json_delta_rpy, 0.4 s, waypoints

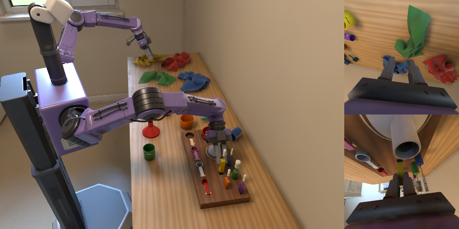R 540 -478 96, -21 -67 -71, 95 -30 0, 15. L 595 373 178, 30 -30 -91, 45 88 -15, 37. Base. Camera 69 -991 844, 35 71 -61, 90 -45 0

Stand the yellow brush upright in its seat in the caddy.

{"right": {"position": {"x": -0.2, "y": 0.1, "z": -5.4}, "rotation": {"roll": -0.1, "pitch": -0.1, "yaw": 0.1}, "grip": 0.00}, "left": {"position": {"x": -0.4, "y": 0.5, "z": 0.0}}}
